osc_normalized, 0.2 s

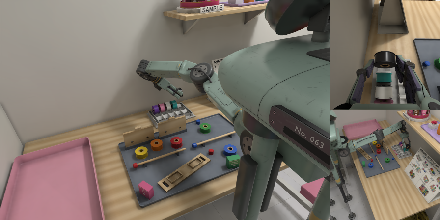R 905 28 122, 5 -69 -72, -100 -8 1, 54. Base. Camera -148 392 668, 83 -23 -51, -30 -95 -7

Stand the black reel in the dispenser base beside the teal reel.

[0.011, -0.005, -0.032, -0.010, -0.012, -0.004, 0.27, 0.000, 0.000, 0.000]
